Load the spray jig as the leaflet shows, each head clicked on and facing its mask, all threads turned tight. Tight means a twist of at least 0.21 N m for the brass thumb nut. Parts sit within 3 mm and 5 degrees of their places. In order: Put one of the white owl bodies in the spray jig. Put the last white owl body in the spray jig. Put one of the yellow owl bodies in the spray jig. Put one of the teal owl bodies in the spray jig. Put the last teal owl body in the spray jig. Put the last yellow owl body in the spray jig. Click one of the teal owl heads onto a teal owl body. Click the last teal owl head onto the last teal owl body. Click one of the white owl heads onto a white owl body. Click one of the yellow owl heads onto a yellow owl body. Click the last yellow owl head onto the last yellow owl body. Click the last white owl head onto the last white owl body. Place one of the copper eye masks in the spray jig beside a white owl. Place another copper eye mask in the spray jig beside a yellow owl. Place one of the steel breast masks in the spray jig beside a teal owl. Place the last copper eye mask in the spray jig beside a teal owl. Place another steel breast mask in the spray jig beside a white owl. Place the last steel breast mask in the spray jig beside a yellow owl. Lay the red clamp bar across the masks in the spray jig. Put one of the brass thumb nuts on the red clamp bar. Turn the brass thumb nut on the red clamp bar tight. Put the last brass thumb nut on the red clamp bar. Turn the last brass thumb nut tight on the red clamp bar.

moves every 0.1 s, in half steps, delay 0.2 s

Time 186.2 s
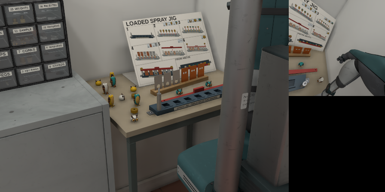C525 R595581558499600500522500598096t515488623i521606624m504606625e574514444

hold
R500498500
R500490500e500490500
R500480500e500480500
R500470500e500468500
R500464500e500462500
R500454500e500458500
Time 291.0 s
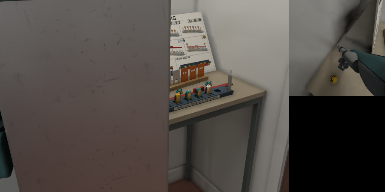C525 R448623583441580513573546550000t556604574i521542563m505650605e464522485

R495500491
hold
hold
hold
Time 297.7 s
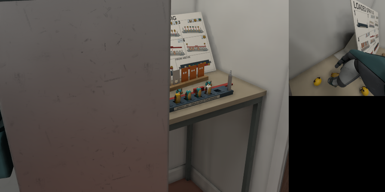C525 R461620579455585527560506580021t515521624i515571625m506543574e470509482

R507522503503498497500m500500501
R504520502t500499500
R500514500
R500504500
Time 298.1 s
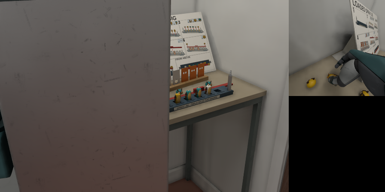C525 R463624580457585530558500581020t515522625i516571625m506544574e471514483

hold
hold
R502516501
R504532500
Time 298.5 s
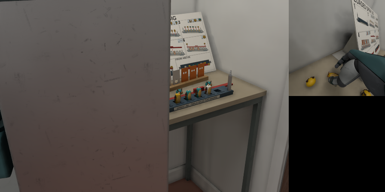C525 R463626580457585530558500581020t515522624i516571625m506543574e471514483

R503538499
R502530501502500501500
R500516500
hold
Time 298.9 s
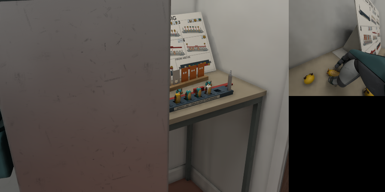C525 R464632580457585531558500581020t515522624i516571625m506543574e471520484

hold
Rt500505500i500497500
hold
hold
Rt500504500i500497500
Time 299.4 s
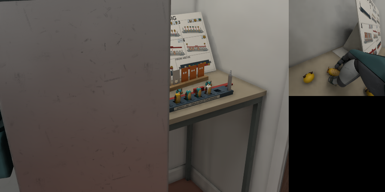C525 R464633580457585531558500581016t515525624i516570625m506543574e471520485

Rt500504500
Ri500497500
Rt500504500i500497500
Rt500499500
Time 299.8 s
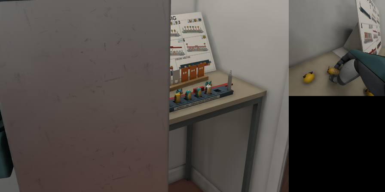C525 R464633580457585531558500581011t515529624i516567625m506543574e471520485

Rt500502499m500500499
Rt500503499m500500497
Rt500505499i500498499
Ri500497499m500500497
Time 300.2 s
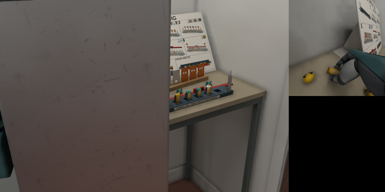C525 R464633580457585531558500581010t515530624i516566625m506543573e471520485

Rm500500497
hold
hold
Rm500500499
hold
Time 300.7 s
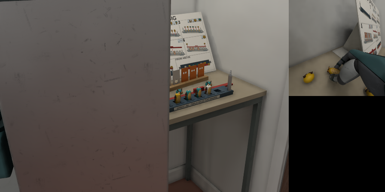C525 R464633580457585531558500581009t515531624i516566625m506544569e471520485

hold
R500484500
R500468500501498498500
R498462499502486486500
R495466496502472470500
R493474497503462460500
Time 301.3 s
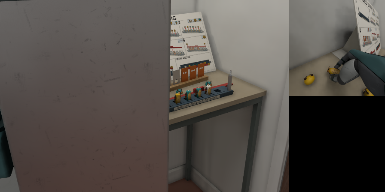C525 R464628580459586530555497583009t515531624i516566625m506543568e471516484

R491482496503456453500
R490488493504454451500
R488492492504454451500
R490492493507456450500
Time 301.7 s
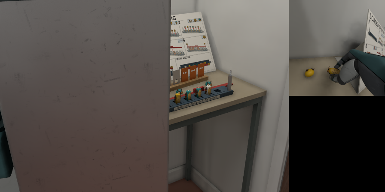C525 R463624579478594524529483594009t515531624i516566625m506543568e470512483

R494494495509456449500
R494498493512456448500
R496500494514458449500
R499504493518460449500
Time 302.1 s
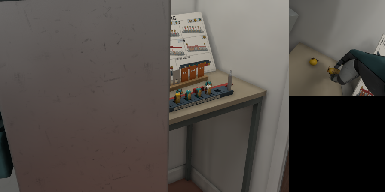C525 R463623577508596528485473595009t515531624i516566625m506543568e468510482

R501508494521462448500
R502512495522464446500
R506514496524468447500
R507514494524470445500
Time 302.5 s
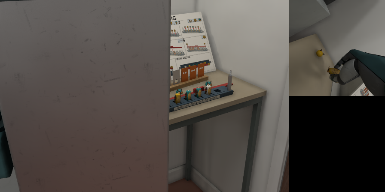C525 R464624577533582546450473582009t515531624i516566625m506543568e466512482

R507518494524474447500
R505520498519480456500
R504524500515486467500
R503524499508492482500
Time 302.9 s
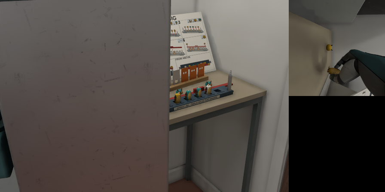C525 R465626577547561564429482569009t515531624i516566625m506543568e466516484

R501520498
R500510500
hold
hold
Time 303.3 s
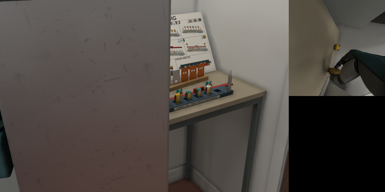C525 R466630577550552569424487564009t515531624i516566625m506543568e465523485

hold
Rt500501500i500498500
Rt500501500i500499500
Rt500498500i500502500
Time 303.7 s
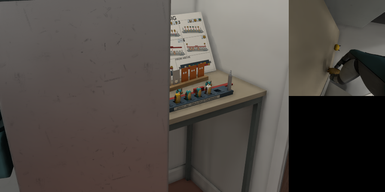C525 R466630577550552569425487564010t515530624i515567625m506543568e465523485

Rt500496500i500505500
Rt500495500
Rt500494500i500503500m500500501
Rm500500503
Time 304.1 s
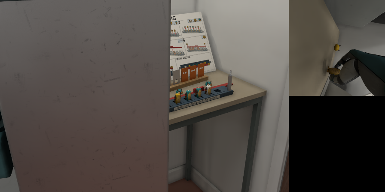C525 R466630577550552569425487564015t515527624i515571625m506543568e465523485

Rt500497500m500500504
Rm500500504
hold
Rm500500502
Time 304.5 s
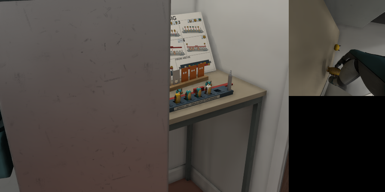C525 R466630577550552569425487564020t515523624i516572625m506543572e465523485

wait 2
R500484500
R498466499
R499448493
R500436485497500501500
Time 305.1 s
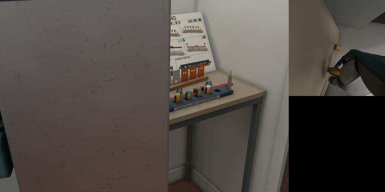C525 R466628577550552569425487564020t515522624i516572625m506543574e465520484

R497428472490502507500
R491424457483504514500
R486424439473508521500
R482426428466512527500
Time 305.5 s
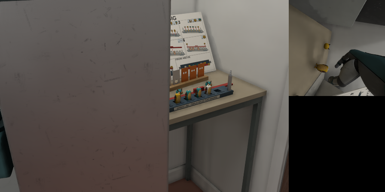C525 R465615572549556566425488565020t515522624i516572625m506543574e465503479

R479428423461516529500
R478430422459518528500
R474436421459518528500
R470442419460520526500
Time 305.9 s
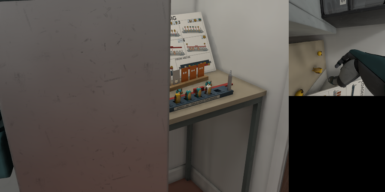C525 R461600557541578547433491574020t515522624i516572625m506543574e464481466

R465450417460520522500
R459460414459518519500
R454472412460518515500
R449482412463516514500
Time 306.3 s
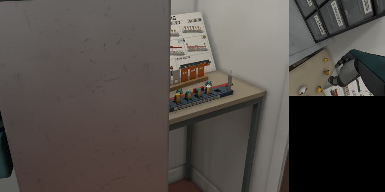C525 R454590539531593518445502583020t515522624i516572625m506543574e463468452

R446486410462516512500
R445488412464516508500
R445490412463516505500
R443490411463514503500
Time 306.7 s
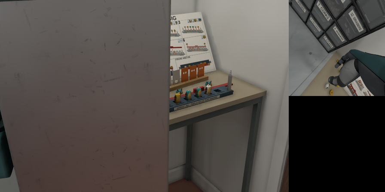C525 R443586519523597490453520586020t515522624i516572625m506543574e460463443

R443490411465514500500
R446492415467512496500
R456492432473510497500
R468496453482506496500
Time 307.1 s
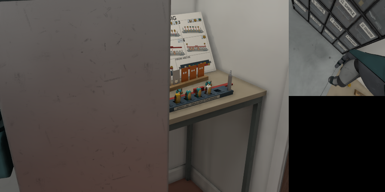C525 R432584500519592465461540583020t515522624i516572625m506543574e457460437

R483498475490502498500
hold
hold
hold
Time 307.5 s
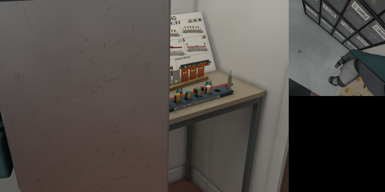C525 R427582491520587455465549580020t515522624i516572625m506543574e455460436

Rt505501500i499504500m500500501
Rt528513498i500521500m499500514
Rt548535486i501548490m498529546
Rt547554469i506557479m496582545
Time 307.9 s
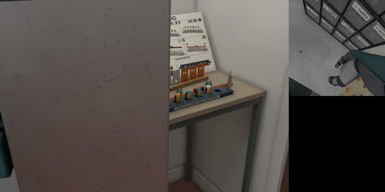C525 R427582491520587455465549580021t523524625i515578626m506543577e455460436

Rt522563457i509549473m499602516
Rt496552460i509525482m500579487
Rt485531476i507512490
Rt490512491i503501499m501508493
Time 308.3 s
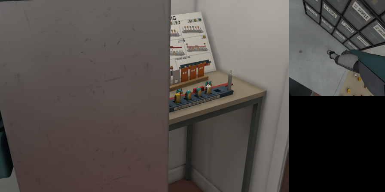C525 R427582491520587455465549580034t569590584i523639601m504639615e455460436

Ri500484510m500492505
Rt503498502i498458514m500468512
Rt504495504i497448505m500448507
Rt503495505i498458495m501450497
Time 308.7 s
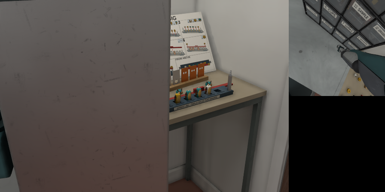C525 R427582491520587455465549580020t559602575i526632607m504642612e455460436

Rt503496502i499480494m501470493
Rt503498500i500492496
Rt502498501m500496497
Rt501499501
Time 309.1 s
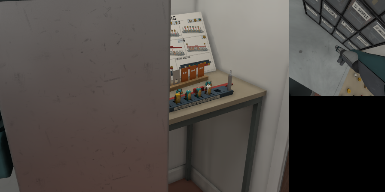C525 R427582491520587455465549580000t563597579i523582606m505586613e455460436

Ri500494495m500492494
Rt499500500i500493495m500492495
Rt497501500i500493496m500492495
Rt496502499i499494497m500493497
Rt495502499i499494497m500493496
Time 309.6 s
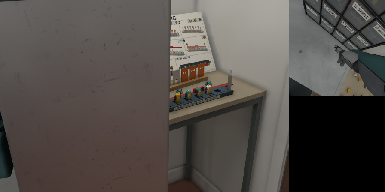C525 R427582491520587455465549580000t564596580i523576601m505579607e455460436

Rt502499500i500497499m500497500
Rt504498501
Ri500500501
hold
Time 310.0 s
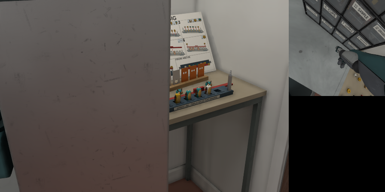C525 R427582491520587455465549580000t561597579i523569598m505571604e455460436

Rt504493504
Rt501495502
Rt505493503
Rt521479505
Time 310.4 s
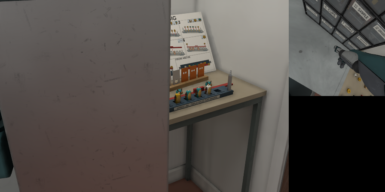C525 R427582491520587455465549580000t566592582i522569599m505572605e455460436

hold
Rt519477505
Rt510480505
Rt506482506
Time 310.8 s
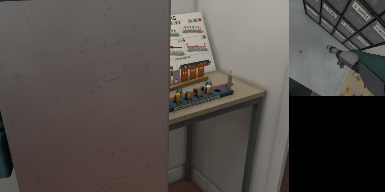C525 R427582491520587455465549580000t586571587i522569599m505572605e455460436

Rt503484506
Rt502482506
Rt501480506
Rt500481506
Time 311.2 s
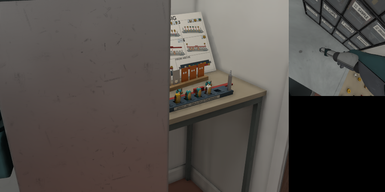C525 R427582491520587455465549580005t592550595i522569599m505572605e455460436

Rt498481505
Rt498481504 B500500499
Rt497484504 B500500494
Rt498485502 B500500488
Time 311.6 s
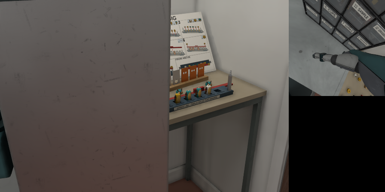C525 R427582491520587455465549580029t591527602i522569599m505572605e455460436

R500500500t495482503 B500500481
Rt493480503 B500500475
Rt492482503 B500500468
R502500501t490484502 B500500462
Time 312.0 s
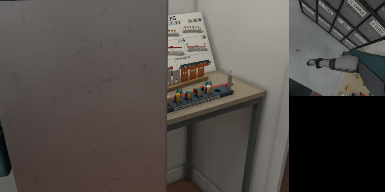C525 R432582493518587454469549581050t585506605i522569599m505572605e457460437

R502500501500502500500t490488503 B500500456
Rt488492505 B500500451
Rt484495507 B500500446
Rt487497506 B500500441
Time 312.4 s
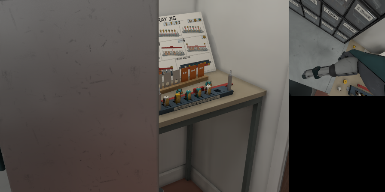C525 R446582498511587452480549585066t573489609i522569599m505572605e464460438

Rt488498505 B500500436
R502500501t487499505 B500500431
Rt488500504 B500500427
Rt488500504 B500500423
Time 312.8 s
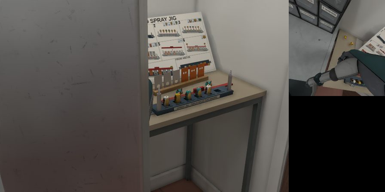C525 R467583501503587451496549587069t556486616i522569599m505572605e473460439

Rt487500503 B500500420
Rt486500503 B500500418
Rt486500502 B500500415
Rt485500502 B500500413
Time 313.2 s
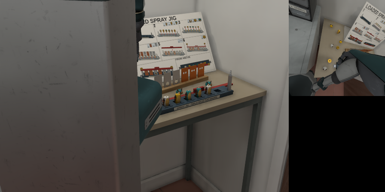C525 R493583499491587451515549586069t540486621i522569599m505572605e486460438

Rt486501501 B500500412
Rt486501501 B500500411
R501500498t489501500 B500500410
B500500411
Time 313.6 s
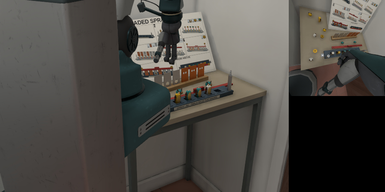C525 R521583490479587455537549579068t522487623i522569599m505572605e498460433

B500500411
Rt499500500 B500500412
B500500413
B500500415
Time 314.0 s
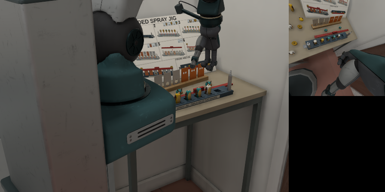C525 R546583475469587462555549567068t515487623i522569599m505572605e509460425

B500500418
B500500421
B500500424
B500500428
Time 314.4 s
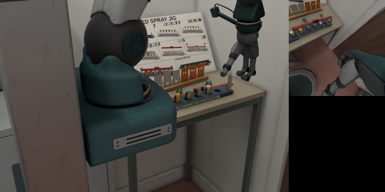C525 R565583455460587470570549552068t515488623i522569599m505572605e517460415

B500500432
B500500437
B500500442
B500500446
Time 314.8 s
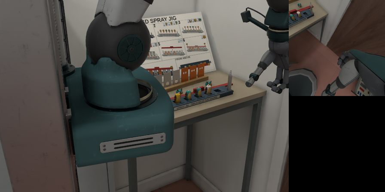C525 R577583435455587479579549537068t515488623i522569599m505572605e522460405

R499500502 B500500452
B500500458
B500500464
B500500470
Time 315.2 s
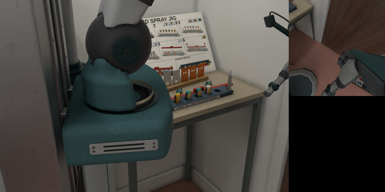C525 R582583421453587485583549527068t515488623i522569599m505572605e524460400

B500500476
B500500482
R499498502 B500500489
hold
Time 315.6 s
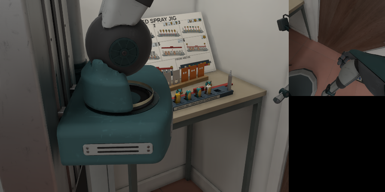C525 R585583412452587489585549519068t515488623i522569599m505572605e525460394

B503500504
B508500512
B513500521
R502502501499498502500 B519501530
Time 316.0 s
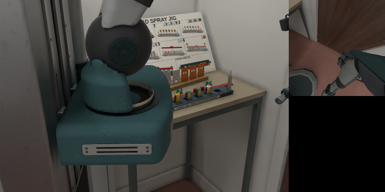C525 R586582412452587489585549520068t515488623i522569599m505572605e526460395

B525501538
B530501545
B534502552
R502500501 B538502560
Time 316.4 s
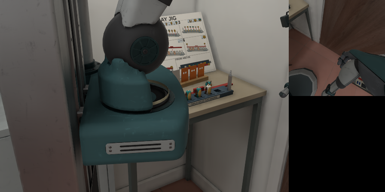C525 R592582424453587483582550529068t515488623i522569599m505572605e535460401

B543503565
B547503570
B550503575
R499500502 B552504579
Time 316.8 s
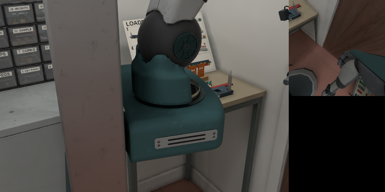C525 R600582448457587475575550544068t515488623i522569599m505572605e549460414

B554504583
B555504584
B556505585
B557505587
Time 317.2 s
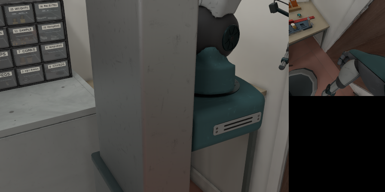C525 R604582478464587465563550560068t515488623i522569599m505572605e562460433

B557505584
B555504582
R498500499 B554504582
B552504579
